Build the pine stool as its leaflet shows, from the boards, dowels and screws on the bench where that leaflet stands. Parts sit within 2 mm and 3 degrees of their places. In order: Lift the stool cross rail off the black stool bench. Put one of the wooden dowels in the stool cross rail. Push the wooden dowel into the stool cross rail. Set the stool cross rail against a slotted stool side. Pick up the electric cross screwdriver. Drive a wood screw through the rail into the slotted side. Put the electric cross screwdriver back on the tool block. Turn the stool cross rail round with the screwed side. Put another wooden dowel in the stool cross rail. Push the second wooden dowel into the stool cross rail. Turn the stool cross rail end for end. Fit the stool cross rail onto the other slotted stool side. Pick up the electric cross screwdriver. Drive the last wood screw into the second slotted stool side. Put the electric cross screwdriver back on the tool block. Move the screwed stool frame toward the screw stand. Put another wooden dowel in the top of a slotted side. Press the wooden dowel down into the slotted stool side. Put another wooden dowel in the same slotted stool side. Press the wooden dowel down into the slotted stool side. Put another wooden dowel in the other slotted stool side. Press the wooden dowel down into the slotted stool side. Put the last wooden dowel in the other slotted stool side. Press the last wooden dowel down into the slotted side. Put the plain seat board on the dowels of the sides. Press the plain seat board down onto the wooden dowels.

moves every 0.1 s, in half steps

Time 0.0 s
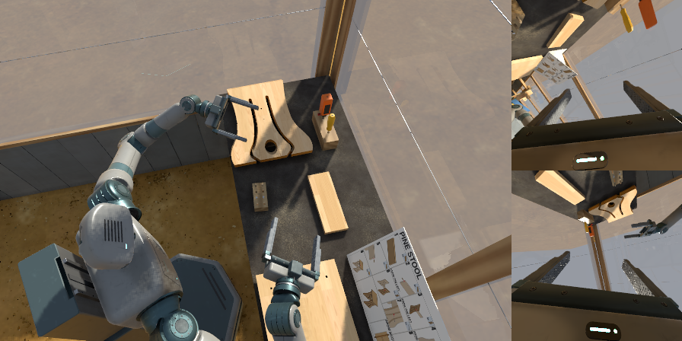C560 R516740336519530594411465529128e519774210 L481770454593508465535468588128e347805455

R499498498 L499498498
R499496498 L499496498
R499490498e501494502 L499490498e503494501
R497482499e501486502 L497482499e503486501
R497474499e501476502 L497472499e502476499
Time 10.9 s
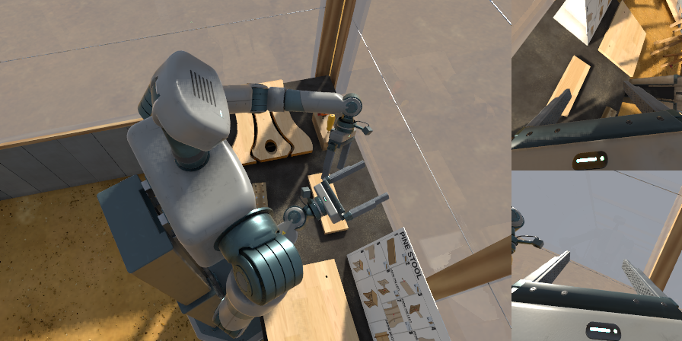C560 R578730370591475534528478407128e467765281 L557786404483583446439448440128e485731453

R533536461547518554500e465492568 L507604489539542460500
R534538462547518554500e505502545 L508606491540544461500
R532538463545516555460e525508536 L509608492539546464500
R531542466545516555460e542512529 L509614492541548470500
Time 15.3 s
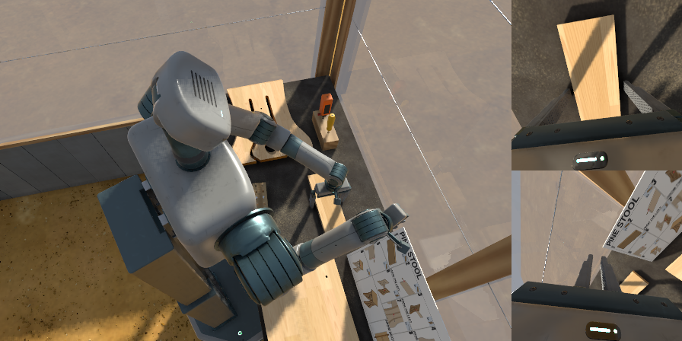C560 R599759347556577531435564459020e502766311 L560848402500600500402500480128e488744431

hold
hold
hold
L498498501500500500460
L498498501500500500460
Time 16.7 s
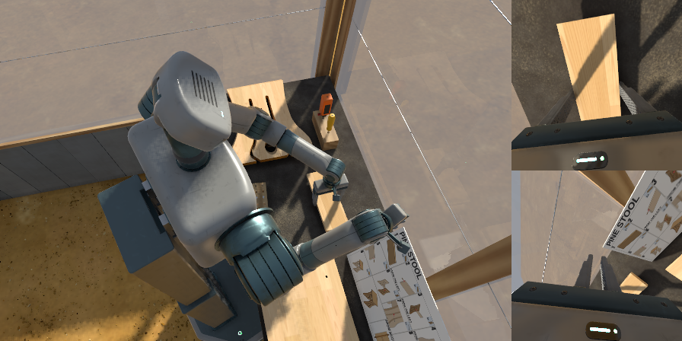C560 R599759347556577531435564459020e502766311 L559840402506600498403505476100e484744436

L471418498481472462500
L464414497476466454500
L461410499473462449500
L460408498472460447500
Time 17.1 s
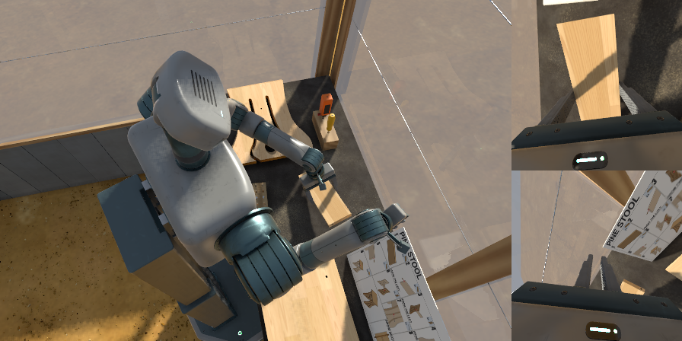C560 R599759347556577531435564459020e502767311 L554827402532594489413524457100e463747449

L459406500472460447500
L461406499471460445500
L465408504471460445500
L471412510470460446500
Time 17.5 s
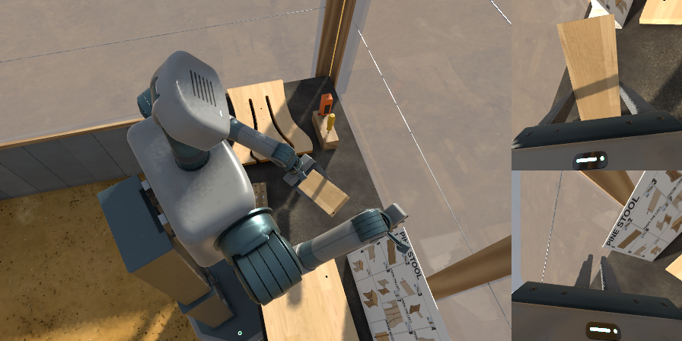C560 R599759347556577531435564459020e502766311 L549814402557581486432537437100e436750452

L485420518468462447500
L500428525463464447500
L517438534462468448500
L530446541460470449500
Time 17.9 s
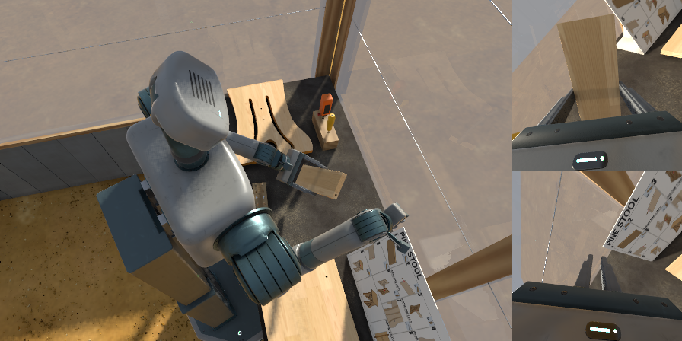C560 R599759347556577531435564459020e502766311 L549801407583554486461537415100e415753445

L535452547458470450500
L539454549456470451500
L538456552455470449500
L537456553456470451500
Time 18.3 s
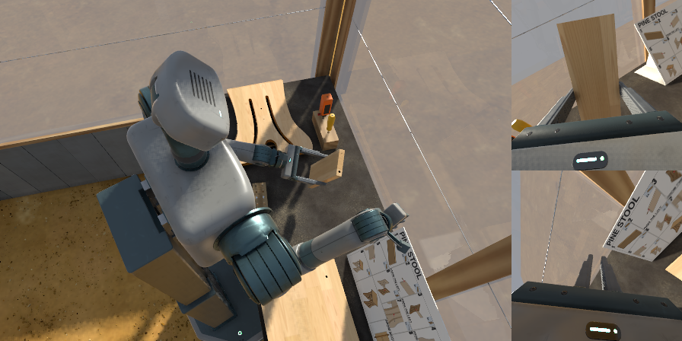C560 R599759347556577531435564459020e502766311 L555794415596526490484522404100e408758432

L533460550460472454500
L528462546463474459500
L521472534472480467500
L514478524480484477500
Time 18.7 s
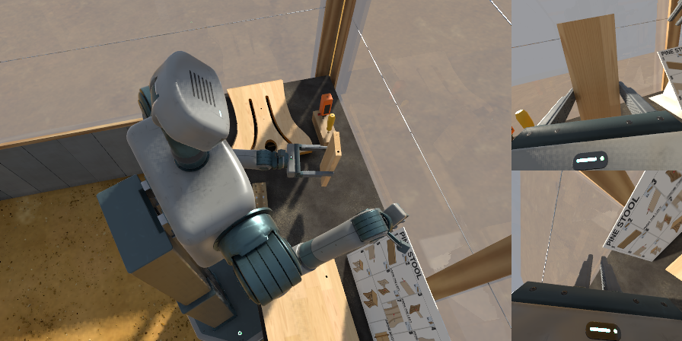C560 R599759347556577531435564459020e502766311 L560789422600504500500504400100e410763418

L507488512
L503492505494496494500
hold
hold
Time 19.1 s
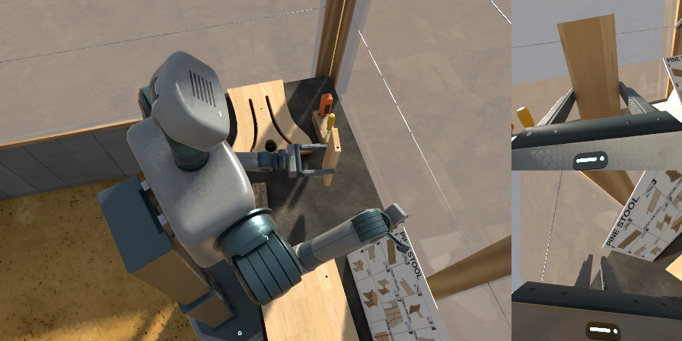C560 R599759347556577531435564459020e502766311 L560788423600500503503500400100e411764415

hold
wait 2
L500496496
hold
hold
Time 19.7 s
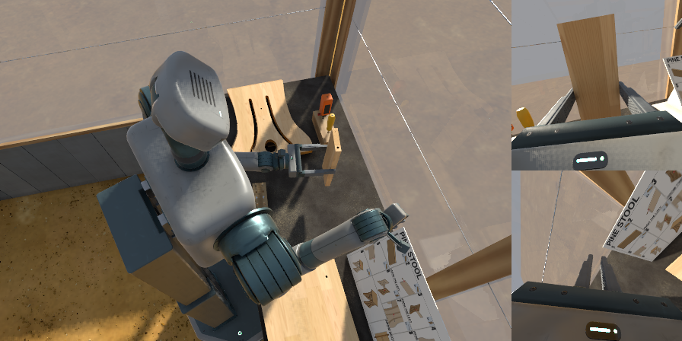C560 R599759347556577531435564459020e502766311 L560788423600500503503500400100e411764415

L501496497
L499496498
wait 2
Re504500491
Re512504473
Re515504466
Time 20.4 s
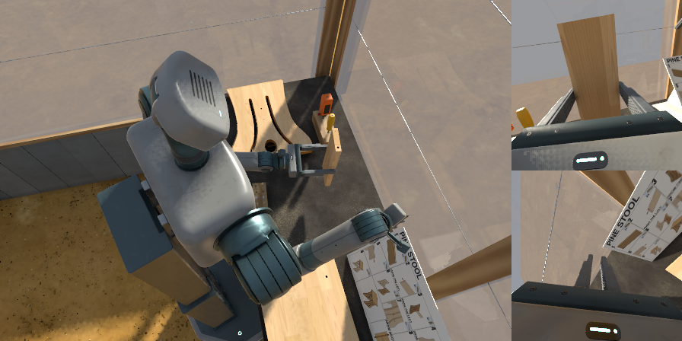C560 R599759347556577531435564459020e502767309 L560788423600500503503500400100e412764415

hold
hold
hold
hold
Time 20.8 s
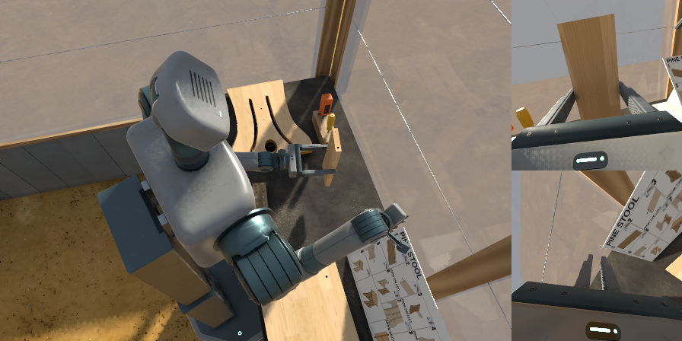C560 R599759347556577531435564459020e504767306 L561788423600500503503500400100e412764415

B500501500
L499496498 B500506502
B501515504
B502526507
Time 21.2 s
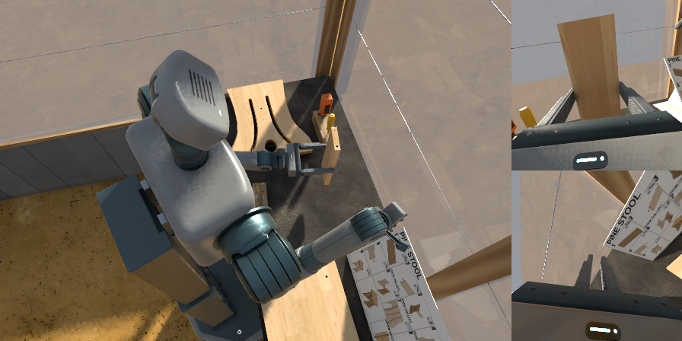C560 R598759349556577531436564459020e503767309 L559787425600500503503501400100e410764417

B502537509
B502546512
B502553514
B502558515
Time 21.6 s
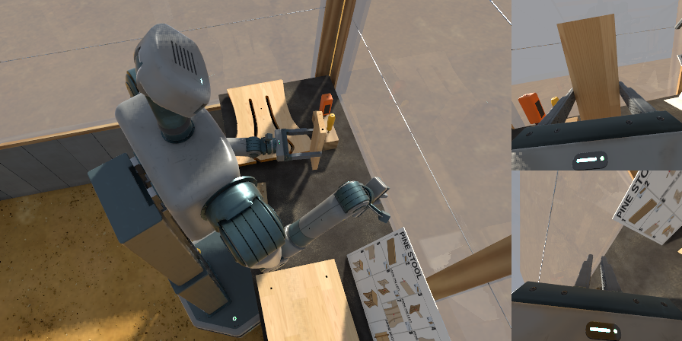C560 R588759372555577533437564456020e494767328 L546788446600500507507500400100e398764432

B502563516
B502566518
B503568518
B503568518
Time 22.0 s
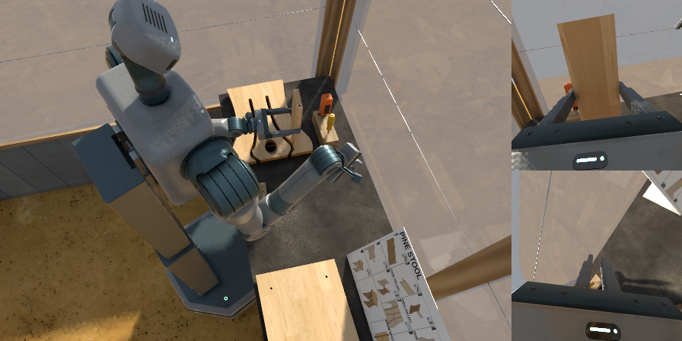C560 R571759403553577536439564453020e480767354 L526788475599500512512500401100e378764454

B502566517
B502562517
B502556515
B502549513
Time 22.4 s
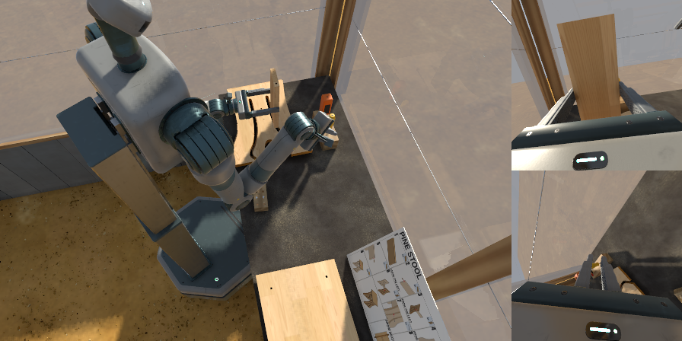C560 R553759433552577538442564450020e465767379 L505788503599500517517500401100e359764473

B502542511
B502533509
B501523506
B500512503
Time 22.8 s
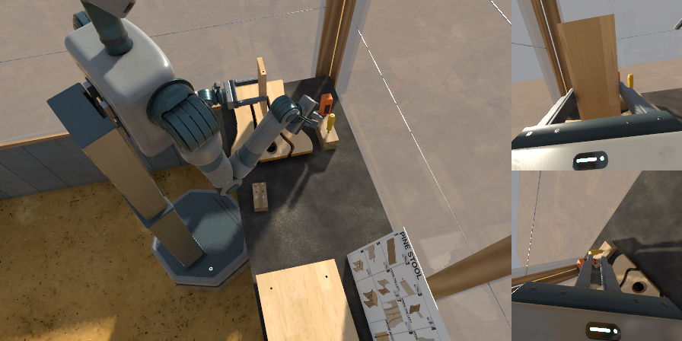C560 R544759449551577540443564448020e457767392 L493788518598500519519500402100e348764484

hold
R502500492503500501500
hold
hold
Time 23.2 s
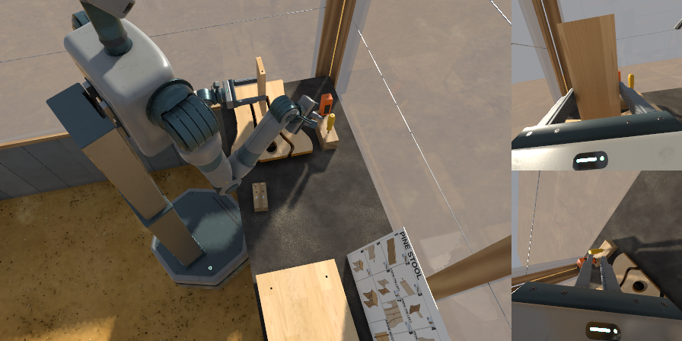C560 R544759448550576540443564449020e456767393 L493787517598500520520500402100e347764484

hold
hold
hold
hold
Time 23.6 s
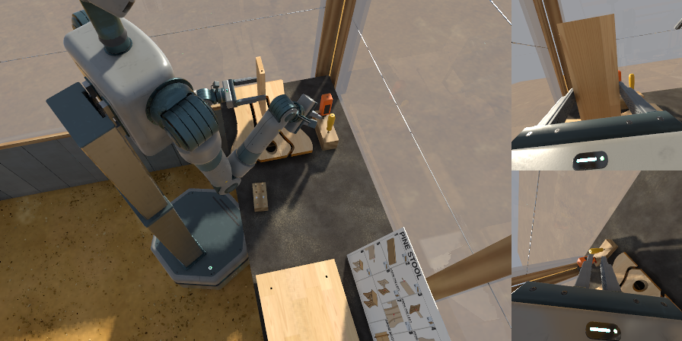C560 R543759449550576540443564449020e456767393 L492788518598500520520500402100e347764484

hold
R496510498498496501500 L499504498
R489522497497494502500 L499512498
R477544492490486503500 L499524498
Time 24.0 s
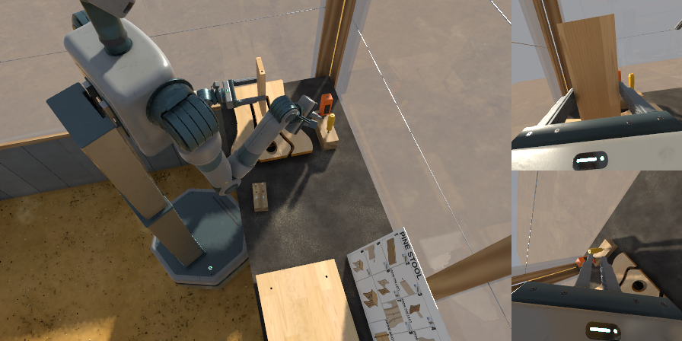C560 R543761449549577540444564448020e456767392 L492789518598500520520500402100e347764484

R464564488486480503500 L498532497
R447582479483472503500 L498542497
R434592473484468500500 L498544497
R423596465486466496500e429504386 L498538497
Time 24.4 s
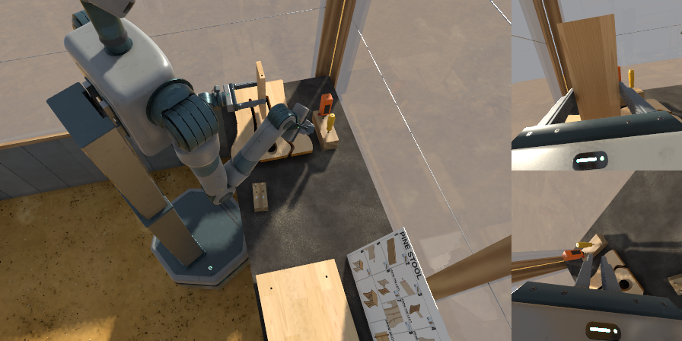C560 R537770447544581540449559437020e450768382 L492794518598500520520500402100e349765484

R414594461489466493500e418496374 L499530498
R409588457491466489500 L499520498
R405584455493466488500 L499512498
R402578452490466487500
